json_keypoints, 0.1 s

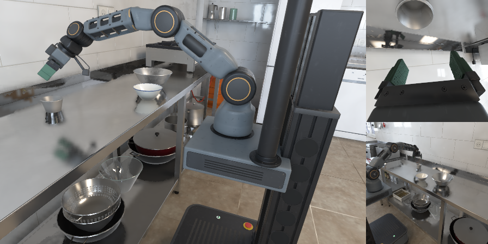R 750 132 829, 56 40 -73, -60 80 -1, 94. Camera -9 816 1031, 28 -88 -39, -94 -32 6
{"arm": {"points": [683.5, 83.7, 916.5, 784.5, 86.3, 830.3, 716.4, 177.7, 828.6]}}

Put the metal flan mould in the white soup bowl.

{"arm": {"points": [690.4, 89.7, 886.2, 790.9, 90.0, 799.3, 724.4, 182.6, 797.5]}}
